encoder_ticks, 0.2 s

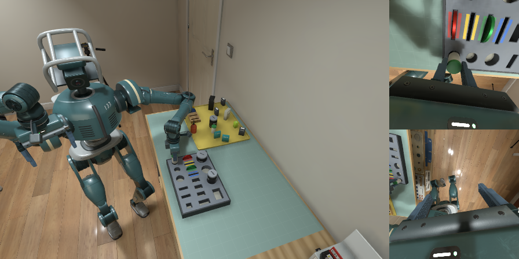R joints 158 40 -120 94 -41 106 -133, 355 -218 455, 0 0 -100, 0 -100 0, 110. L joints 56 63 -59 126 -102 98 116, 359 255 90, 0 0 -100, 85 -53 0, 32. Torso joints 382. Base. Camera 1002 -220 984, -54 52 -66, 68 73 2
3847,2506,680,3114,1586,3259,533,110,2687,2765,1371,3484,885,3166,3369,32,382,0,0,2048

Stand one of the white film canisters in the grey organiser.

3847,2506,680,3114,1586,3259,533,110,2676,2768,1365,3481,873,3154,3364,27,382,0,0,2048
